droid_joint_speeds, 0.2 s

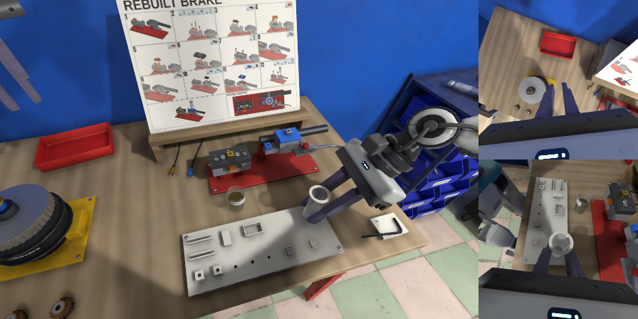R joints 100 60 -118 109 -57 52 111, 396 -158 40, -10 57 -82, 99 17 0, 30. L joints 123 58 -95 103 -83 108 -92, 456 342 286, 19 18 -97, 71 -71 1, 20. Torso joints 333. Base. Head 0 48. Camera 149 0 480, 67 0 -74, 0 -100 0

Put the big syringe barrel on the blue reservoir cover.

[0.13, 0.03, 0.07, 0.02, 0.06, 0.16, 0.07, 1.00, 0.00, 0.00, 0.00, 0.00, 0.00, 0.00, 0.00, 0.85, 0.000, 0.000, 0.000, 0.00, 0.00, 0.00]
